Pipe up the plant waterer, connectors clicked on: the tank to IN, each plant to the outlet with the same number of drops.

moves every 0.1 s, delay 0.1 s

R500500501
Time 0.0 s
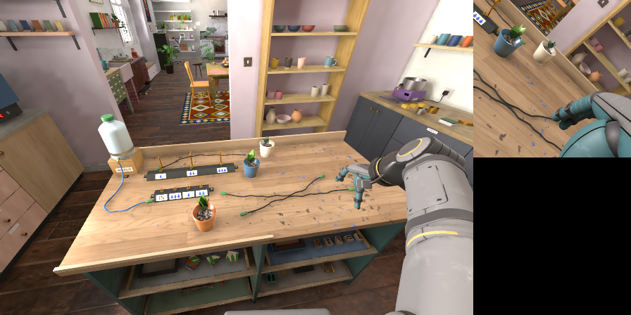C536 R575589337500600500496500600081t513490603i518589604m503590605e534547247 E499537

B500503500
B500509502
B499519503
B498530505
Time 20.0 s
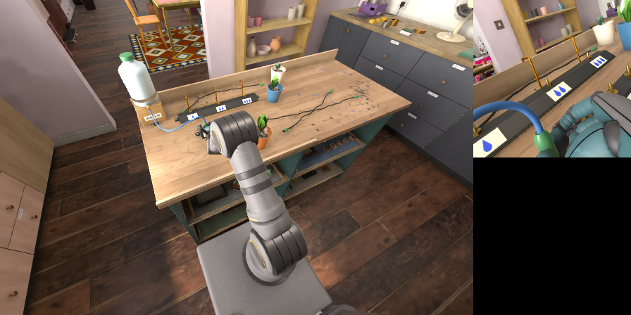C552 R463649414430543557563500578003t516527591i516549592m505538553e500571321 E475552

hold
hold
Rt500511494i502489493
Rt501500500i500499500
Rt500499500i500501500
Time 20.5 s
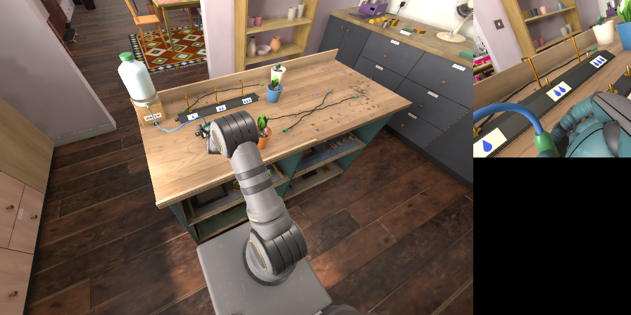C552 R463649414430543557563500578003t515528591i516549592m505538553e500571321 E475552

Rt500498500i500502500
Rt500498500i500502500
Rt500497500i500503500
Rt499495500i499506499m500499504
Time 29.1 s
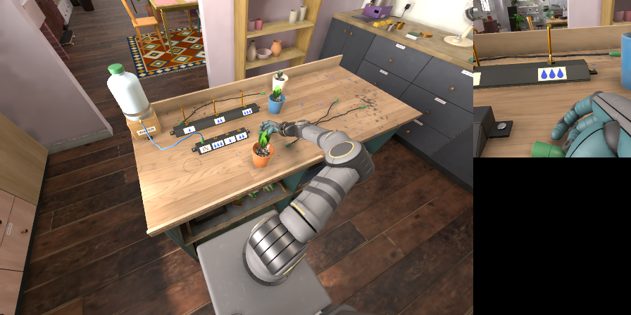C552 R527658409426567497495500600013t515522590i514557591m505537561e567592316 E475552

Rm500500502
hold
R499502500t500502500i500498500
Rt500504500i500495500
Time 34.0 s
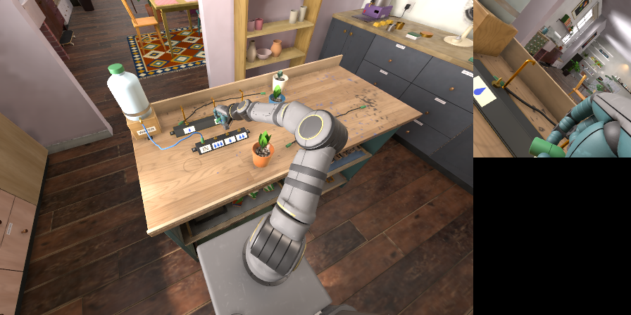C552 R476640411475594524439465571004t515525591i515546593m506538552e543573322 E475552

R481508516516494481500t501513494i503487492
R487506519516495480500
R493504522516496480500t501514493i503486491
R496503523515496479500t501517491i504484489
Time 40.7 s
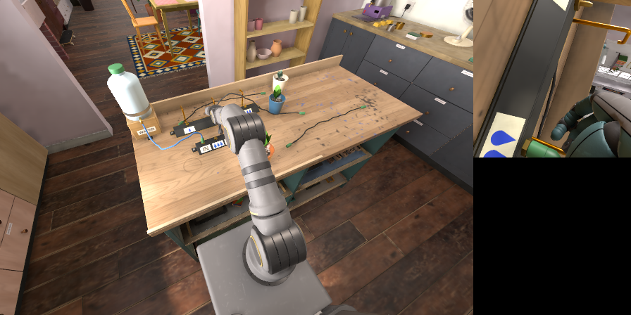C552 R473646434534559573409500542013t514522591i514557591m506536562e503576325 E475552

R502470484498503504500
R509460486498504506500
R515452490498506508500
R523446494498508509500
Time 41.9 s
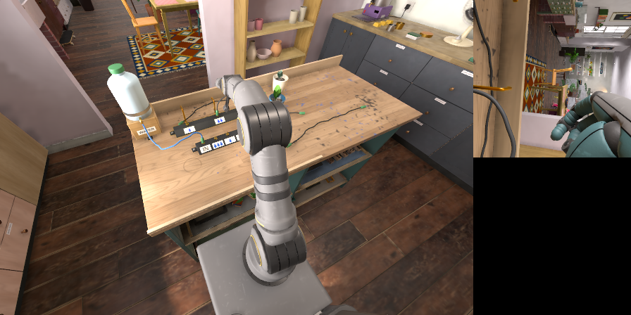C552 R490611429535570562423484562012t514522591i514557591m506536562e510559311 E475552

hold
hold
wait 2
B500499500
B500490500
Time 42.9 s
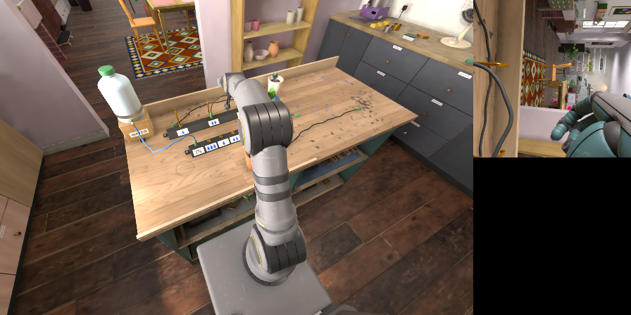C552 R496614432536571561424484563012t514522591i514557591m506536562e513562313 E475552

B501458499
B501474499
hold
R496499498
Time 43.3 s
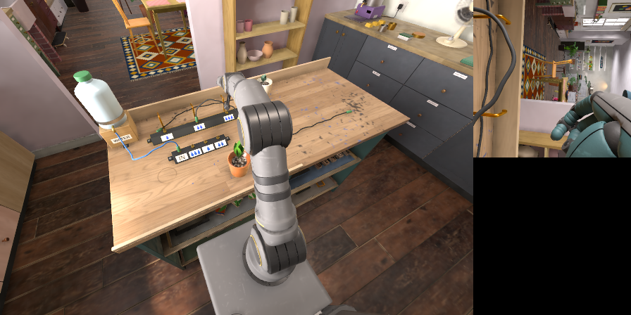C552 R491608434535571561424484563012t514522591i514557591m506536562e509556316 E475552

hold
hold
hold
hold
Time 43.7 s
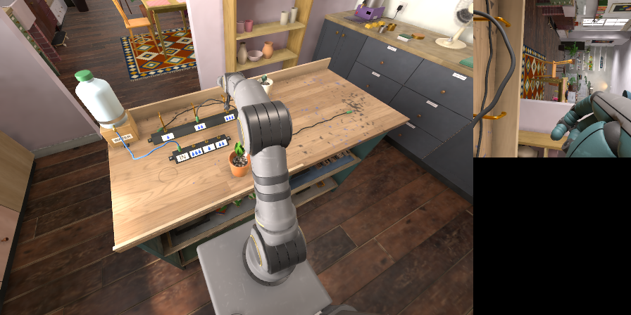C552 R495607424536571561424484563012t514522591i514557591m506536562e514555306 E475552

hold
R505500500499501500500
R511500501499503501500
R521500501498506502500
R532501502496509503500
R545501502495513504500
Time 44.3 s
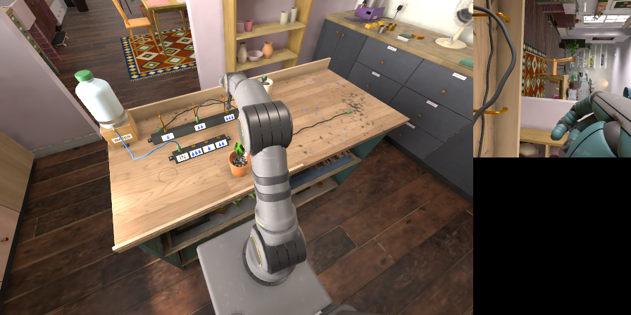C552 R496607424536571560425484565012t514522591i514557591m506536562e515555306 E475552

R556502503494516504500
R564504503493519504500
R567506504492520504500
R569508504493520504500
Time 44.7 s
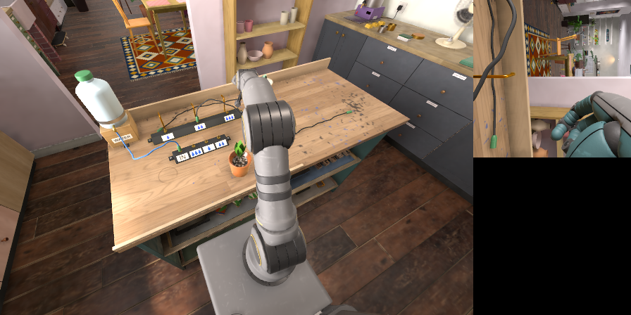C552 R513608424542577549438485577012t514522591i514557591m506536562e516555307 E475552

R569510504493520503500
R568515504494521502500
R565519505494521501500
R560526506494520501500
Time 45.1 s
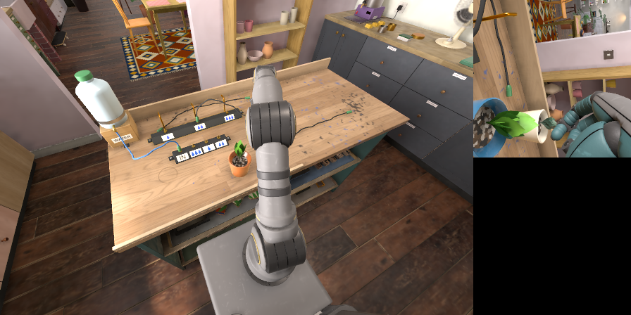C552 R535611425548582532457490590012t514522591i514557591m506536562e518558311 E475552

R556532507494519500500
R549540509495518500500
R543546509495517499500
R535550510496516498500
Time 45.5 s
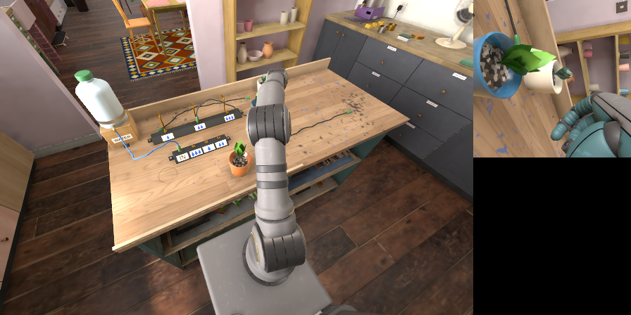C552 R554621426552584516478496597012t514522591i514557591m506536562e519566319 E475552

R528550509497514498500
R521545509499512497500
R516538507500509498500
R511528505500507498500
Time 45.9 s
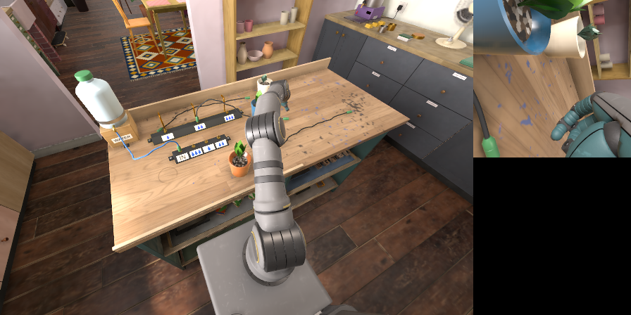C552 R564636429555583503494500600012t514522591i514557591m506536562e520579328 E475552

R507519503
R504510502
hold
hold
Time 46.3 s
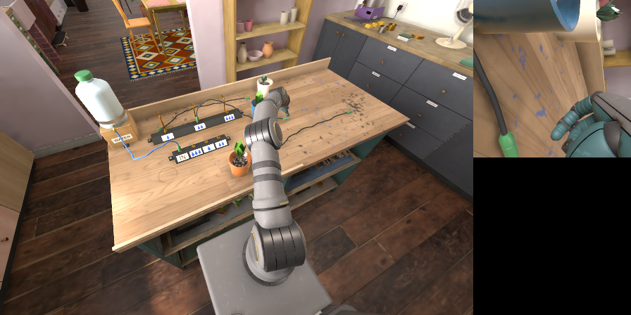C552 R567644430557582500500500600012t514522591i514557591m506536562e520586331 E475552

R500500500
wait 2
R500504500
R501509500500501500500
R503517500
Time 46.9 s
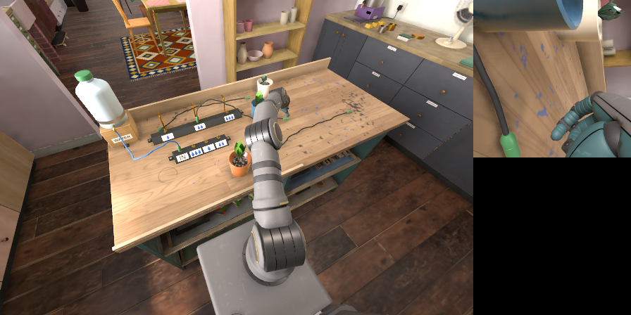C552 R567644430557582500500500600012t514522591i514557591m506536562e520587331 E475552

R504523500500501501500
R504525500
R502523500
R501517500
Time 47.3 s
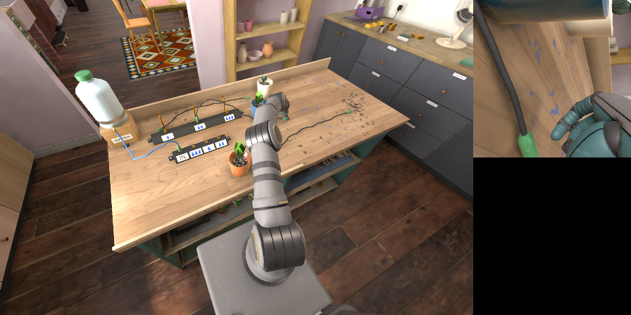C552 R568651430556583499501500600012t514522591i514557591m506536562e521590332 E475552

R500511500
hold
hold
hold
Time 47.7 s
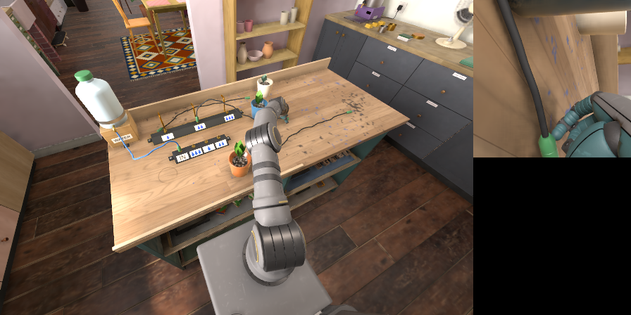C552 R568655430556583499501500600012t514522591i514557591m506536562e521592333 E475552

Rt500502500i500497500
Rt500504500i500495500
hold
Rt501503500i501495500
Ri501495500
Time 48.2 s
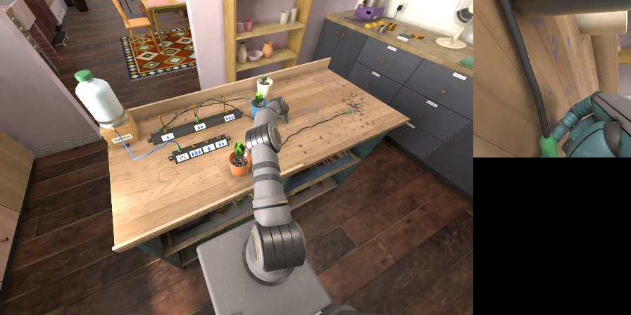C552 R568655430556583499501500600008t514525591i515553592m506536562e521592333 E475552

Rt500502500i500495500
Rt500498499i500500499
Rt500507496i501493496m500500499
Rt502516491i503486490m500500497
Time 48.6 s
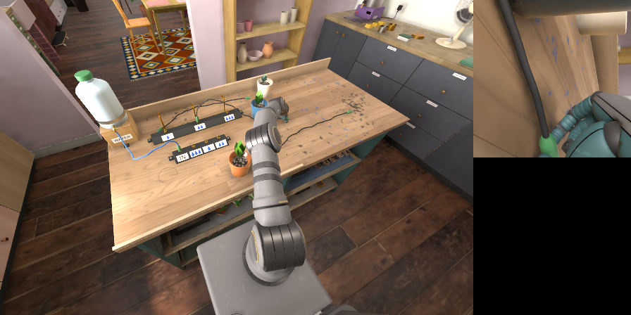C552 R568655430556583499501500600005t515525591i515550592m506536562e521592333 E475552

Rt502516492i503486491
Rt501510495i502490494m500500497
R500497500t500507497i501492496m500500497
R500494500
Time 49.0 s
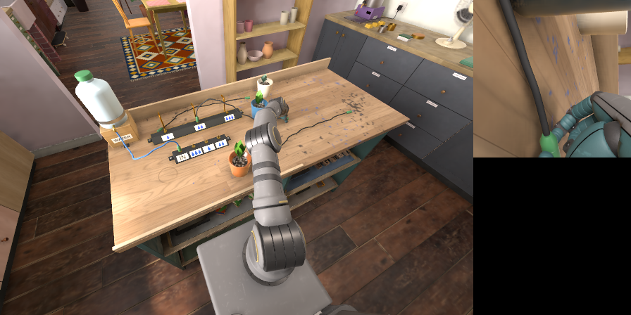C552 R568656430556583499501500600003t515527590i516549591m506537559e521592333 E475552

R500488499m500500497
R500483499
R500478500
R500477500m500500498
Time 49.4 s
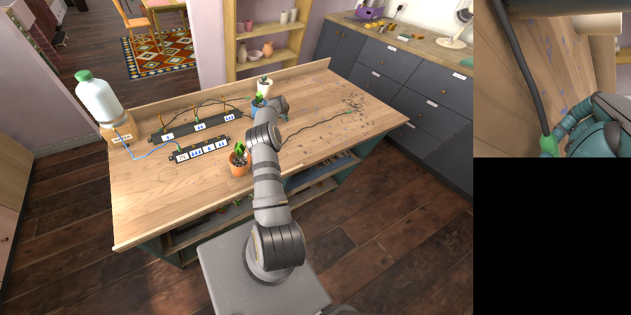C552 R568654430556583499501500600003t515527590i515549591m506537556e521591332 E475552

R500481500
R500486500
R500492500m500501499
hold
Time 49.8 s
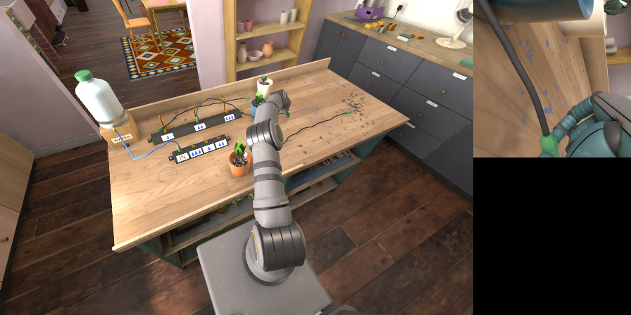C552 R568647430556583499501500600003t515527590i515549591m506537554e521588331 E475552

hold
hold
R498499498500500501500
R496498496500500503500
R491497492499500507500t501509496i502490495
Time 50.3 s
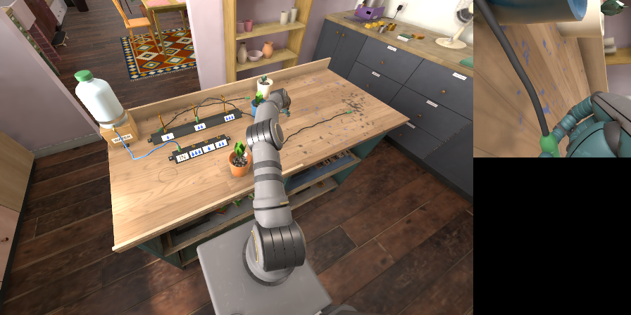C552 R568646430556583499501500600004t515527590i515549591m506538553e521587331 E475552

R487496487498500511500
R481495482497499515500
R476494477497499519500
R471493474496498522500
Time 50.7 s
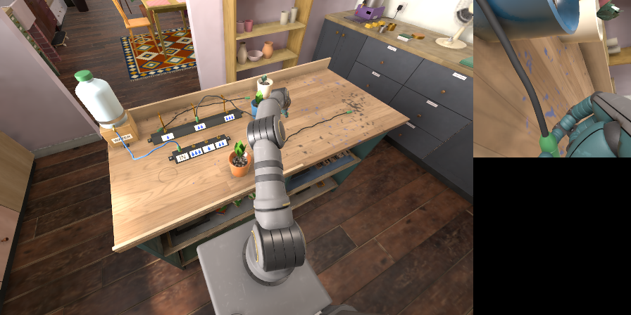C552 R565645427550587498501501600004t515527590i516549591m506538553e521582329 E475552

R468492472496498524500t501511495i502489494
R466492471495498524500t501513493i502487492
R465492471495497524500t501515492i503485490e512473480
R463493472495496524500t502517491i503483489
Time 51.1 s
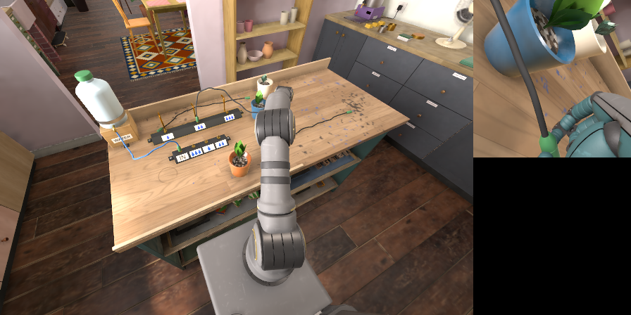C552 R554643418525597495498505600003t515527590i516548591m506538553e525571323 E475552

R463493473495496525500t502519489i503482487
R462494476496496525500t503521487i504480485
R462495478496496525500
R462496482497495525500
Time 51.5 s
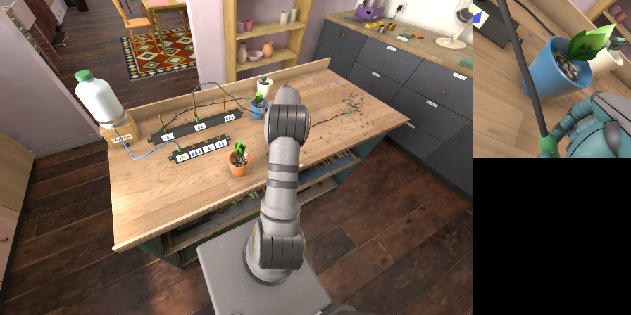C552 R542641409499600491492509599003t515527590i516548592m506538553e529564317 E475552

R461497484497495525500t502521487
R461497486497496525500t501519488i504482486
R459498487497496525500t501519489i504481486
R458499487497497525500t501517490i504483487m500500499
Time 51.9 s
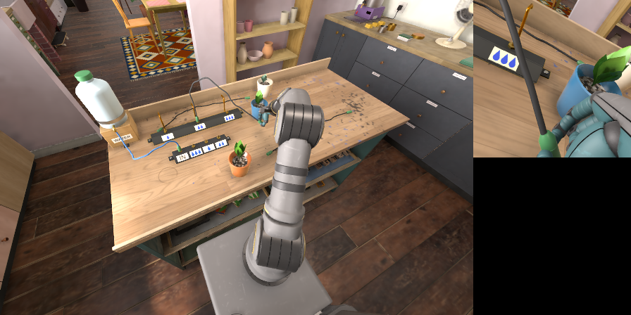C552 R528640403473595487485509598002t516528590i515548592m506538553e534561314 E475552

R456500487497497525500t500514493i503486490
R454500487497497525500t499509496i502490494m500501499
R451500487498497525500
R448501487498498524500
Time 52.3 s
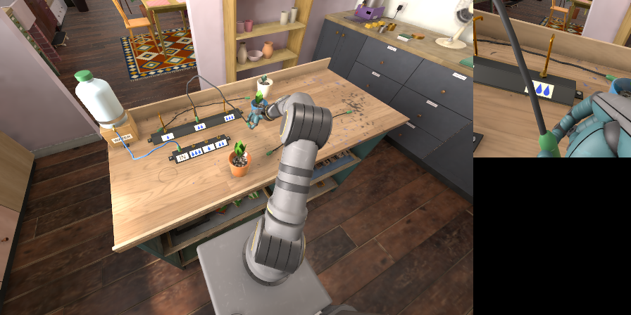C552 R514640399449584483479507598003t516528590i516548592m506538552e537562314 E475552

R447501487498498524500
R446502486497498522500
R448502486498498521500
R454501488498498518500
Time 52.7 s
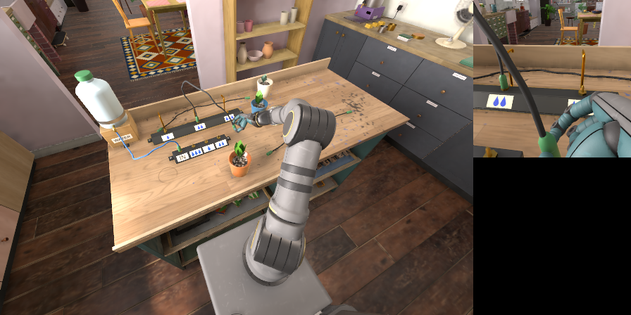C552 R496639395429568480475503597004t515527590i517548592m506539552e539564315 E475552

R462501490498498515500
R472501493499499511500
R480501495499499508500
R489500497
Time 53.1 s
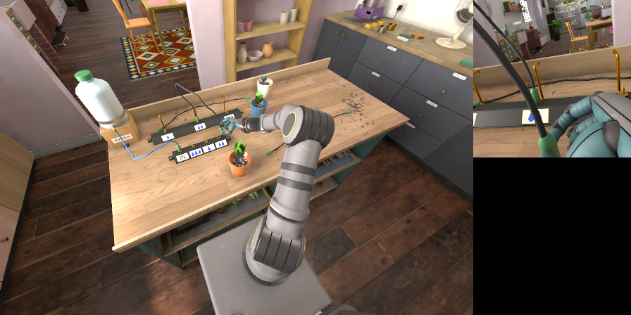C552 R483639391419554477473501596004t514527590i517548592m506539552e541567318 E475552

hold
hold
hold
R500500500
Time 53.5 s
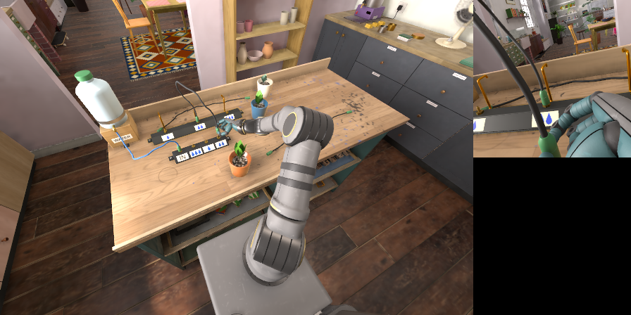C552 R480639391417550476472500596004t514527590i517548592m506539552e541568318 E475552

hold
R500501500
R500503500
R500506499t502509496m500499501
R500510499
R500512499
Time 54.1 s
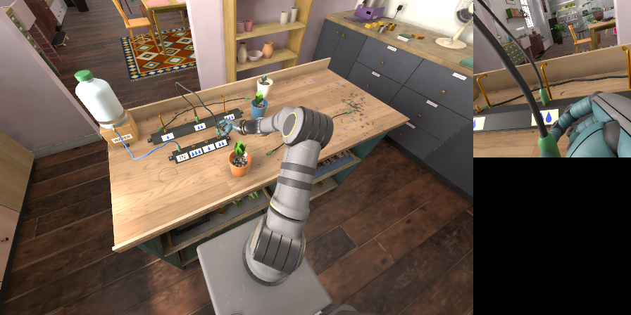C552 R480640390417550476472500596003t515527590i517548592m506538552e541568319 E475552

R500512500
R500511500
R500510500
R500510500
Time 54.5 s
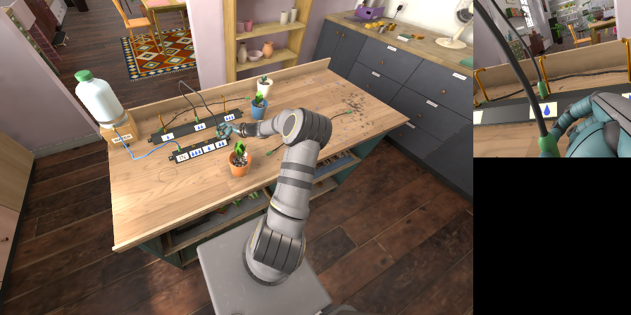C552 R480644390417550476472500596003t515527590i517548592m506538553e542571320 E475552

R500511500
R500510500t502511496i501487492
R500510500t502514494i502486490
Rt502516492i502484488
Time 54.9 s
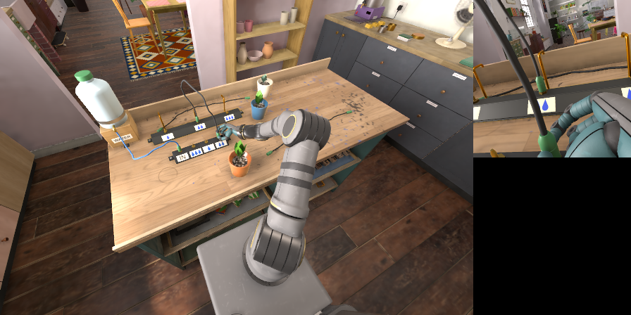C552 R480647391417550476472499596003t516527590i517548592m506538553e542572321 E475552

R500507500t502518491i503482487
Rt502520490i504481486
Rt502520489i504480485
hold
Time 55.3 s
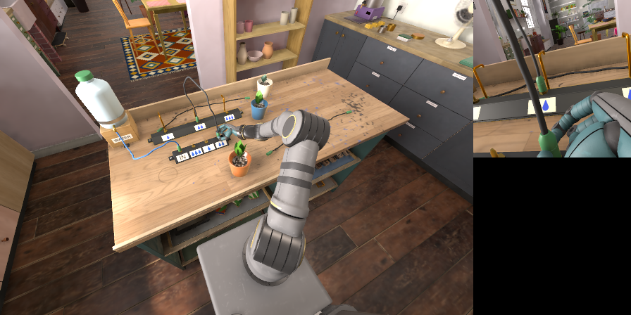C552 R479647391417550477472499596003t516527590i516548591m506538553e542573322 E475552

Rt502521488
hold
R501508499
hold
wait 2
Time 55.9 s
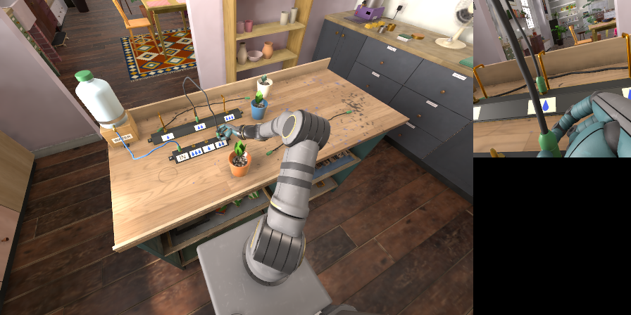C552 R479647391417550477472499596003t516528589i516548591m506538553e542573322 E475552

R500503500
R500499500
R499498500
hold
hold
